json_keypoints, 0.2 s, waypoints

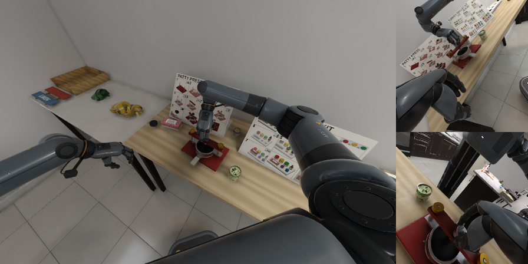R 532 -176 132, -1 0 -100, -82 57 1, 21, tips 17 28 123, 25 65 124, 6 65 124, -13 41 62. L 485 215 133, 1 -2 -100, -34 94 -2, 34, tips 17 -22 124, 26 -72 125, 6 -72 124, -13 -40 66. Base. Camera 127 -21 644, 65 -18 -74, -27 -96 0
{"right": {"points": [533.0, -176.1, 251.5, 549.2, -188.0, 131.4, 515.1, -164.5, 131.7], "thumb": [16.7, 27.6, 123.2], "index": [25.2, 65.5, 124.5], "middle": [5.6, 65.4, 123.8], "ring": [-13.2, 40.6, 61.5]}, "left": {"points": [483.9, 217.0, 252.8, 476.0, 240.2, 132.3, 494.3, 189.8, 133.3], "thumb": [16.9, -21.7, 123.5], "index": [25.8, -71.8, 124.5], "middle": [5.6, -71.8, 124.5], "ring": [-13.1, -40.0, 66.2]}, "base": [0.0, 0.0, 0.000]}

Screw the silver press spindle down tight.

{"right": {"points": [531.0, -175.5, 251.4, 536.4, -187.2, 131.3, 525.3, -162.9, 131.4], "thumb": [18.5, 45.4, 118.2], "index": [24.2, 55.4, 121.5], "middle": [5.6, 58.3, 121.8], "ring": [-13.3, 41.6, 57.7]}, "left": {"points": [484.0, 216.5, 252.8, 475.9, 240.1, 132.4, 493.8, 189.5, 133.2], "thumb": [16.9, -21.2, 123.5], "index": [26.3, -71.8, 124.5], "middle": [5.6, -71.8, 124.8], "ring": [-13.3, -39.9, 65.7]}}
